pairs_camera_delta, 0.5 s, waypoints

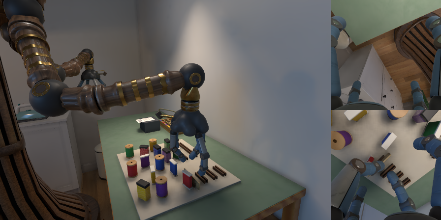R 80 166 614, 0 94 33, 91 -14 39, 15, tips 0 -17 179, 84 0 179, 0 17 179, -84 0 179. L -541 -121 1284, 5 97 24, 70 13 -70, 195, tips 0 110 179, 110 0 179, 0 -110 179, -110 0 179. Base. Camera 409, -5 -97 -24

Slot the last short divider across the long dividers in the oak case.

R: position x=+0 y=+5 z=+2 rotation rx=-0.4 ry=-0.1 rz=-0.3 grip=+1 thumb thumb_x=+0 thumb_y=+0 thumb_z=+0 index index_x=-14 index_y=+0 index_z=+0 middle middle_x=-1 middle_y=+0 middle_z=+0 ring ring_x=-10 ring_y=+0 ring_z=+0 | L: position x=+0 y=+0 z=+0 rotation rx=+0.0 ry=+0.0 rz=-0.1 | base forward=+0 left=+0 turn_left=+0.0
